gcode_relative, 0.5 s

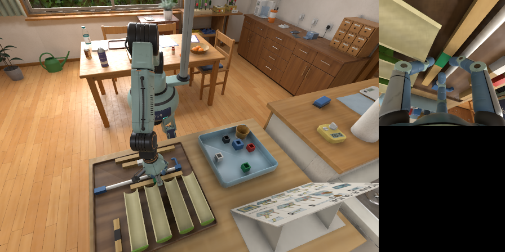R 502 -120 37, 1 14 -99, -100 3 -1, 34, tips 0 -26 146, 21 12 146, -21 12 145. Base. Camera 938 -187 773, -65 29 -70, 37 93 5

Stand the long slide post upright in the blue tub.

G91 G1 X-0.6 Y0.8 Z-10.8 A0.0 B0.0 C0.0 S36.2
M100 (thumb) 0.0 -1.3 1.7
M100 (index) 4.7 2.8 2.4
M100 (middle) -4.6 2.8 2.3
